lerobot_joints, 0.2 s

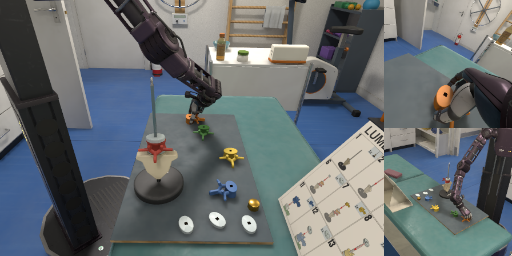R joints 21 31 -38 41 100 -55 -81, 390 -219 32, -25 19 -95, 61 80 0, 39, tips 12 4 104, 13 74 105, 6 36 62, -8 34 55, -18 33 50. Torso joints 808. Base. Camera -199 -875 525, 57 63 -53, 75 -67 2
{"j1.pos": 21.3, "j2.pos": 30.7, "j3.pos": -38.4, "j4.pos": 40.7, "j5.pos": 100.3, "j6.pos": -55.1, "j7.pos": -81.0, "grip.pos": 48, "thumb_x.pos": 12.3, "thumb_y.pos": 4.0, "thumb_z.pos": 104.4, "index_x.pos": 12.6, "index_y.pos": 74.3, "index_z.pos": 105.0, "middle_x.pos": 5.6, "middle_y.pos": 36.2, "middle_z.pos": 62.5, "ring_x.pos": -8.1, "ring_y.pos": 34.1, "ring_z.pos": 55.4, "little_x.pos": -17.8, "little_y.pos": 32.9, "little_z.pos": 49.9, "t1.pos": 807.6, "forward.pos": 0.0, "left.pos": 0.0, "turn_left.pos": 0.0}

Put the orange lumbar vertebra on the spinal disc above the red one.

{"j1.pos": 21.3, "j2.pos": 30.8, "j3.pos": -38.5, "j4.pos": 40.8, "j5.pos": 100.2, "j6.pos": -55.0, "j7.pos": -80.8, "grip.pos": 38, "thumb_x.pos": 12.4, "thumb_y.pos": 8.9, "thumb_z.pos": 104.5, "index_x.pos": 12.6, "index_y.pos": 68.3, "index_z.pos": 105.0, "middle_x.pos": 5.6, "middle_y.pos": 36.3, "middle_z.pos": 62.6, "ring_x.pos": -8.1, "ring_y.pos": 34.0, "ring_z.pos": 54.8, "little_x.pos": -17.8, "little_y.pos": 33.0, "little_z.pos": 49.7, "t1.pos": 807.6, "forward.pos": 0.0, "left.pos": 0.0, "turn_left.pos": 0.0}
